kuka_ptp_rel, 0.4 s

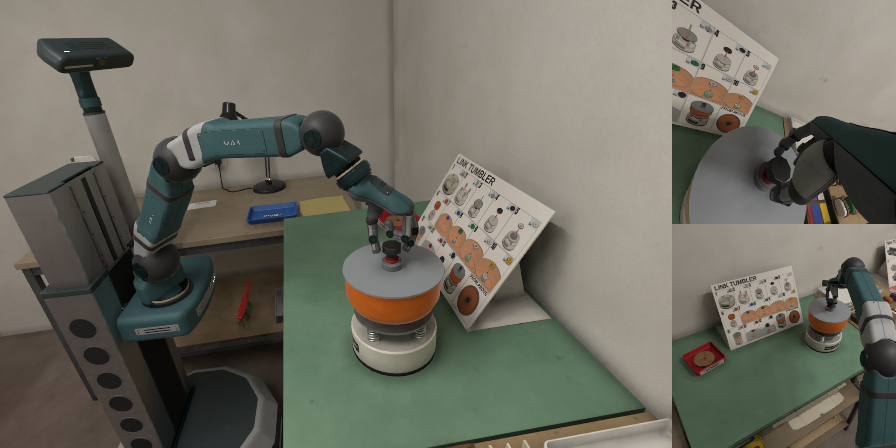R joints 29 26 60 57 0, 638 -297 237, 0 0 -100, 88 -48 0, 22, tips 4 21 125, 26 70 126, 7 44 70. Torso joints 413. Camera 519 -873 575, 3 90 -44, 99 -7 -8

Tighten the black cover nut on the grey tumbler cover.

GRIP(0.0)
SET_thumb({thumb_x 7.9, thumb_y 14.3, thumb_z -0.5})
SET_index({index_x -6.2, index_y -14.4, index_z -2.0})
